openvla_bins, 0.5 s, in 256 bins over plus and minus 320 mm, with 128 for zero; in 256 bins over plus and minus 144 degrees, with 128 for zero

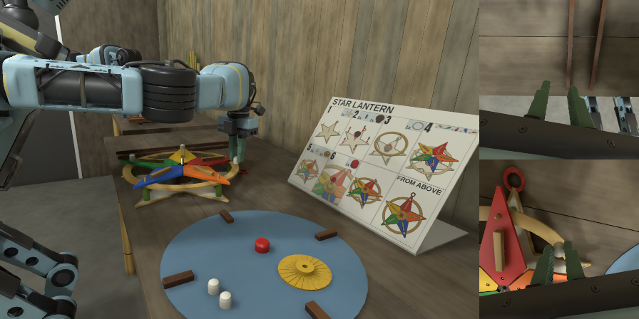R -9 -7 849, -4 96 29, 79 20 -57, 17. L -428 -189 1165, -3 95 30, 25 30 -92, 28. Base. Camera 338, 3 -95 -30

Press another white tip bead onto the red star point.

123 117 160 128 126 127 0 128 128 128 128 128 128 64 128 128 128
